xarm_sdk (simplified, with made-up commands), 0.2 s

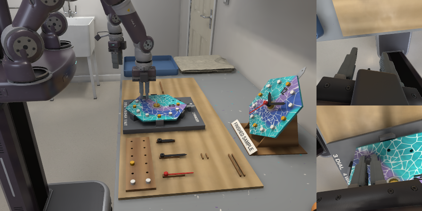R 430 -3 71, -1 1 -100, 100 -5 -1, 11. L 314 252 130, 0 0 -100, -29 -96 0, 51. Base. Camera 379 -992 530, 10 88 -46, 99 -11 0
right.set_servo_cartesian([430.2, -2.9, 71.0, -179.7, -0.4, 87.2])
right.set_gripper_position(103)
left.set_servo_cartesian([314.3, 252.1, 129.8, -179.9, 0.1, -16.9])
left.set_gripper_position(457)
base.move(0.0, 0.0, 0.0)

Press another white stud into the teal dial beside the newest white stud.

right.set_servo_cartesian([429.8, -3.1, 68.2, -179.7, -0.4, 87.2])
right.set_gripper_position(0)
left.set_servo_cartesian([314.5, 252.1, 129.6, -179.9, 0.2, -16.9])
base.move(0.2, -0.2, 0.0)
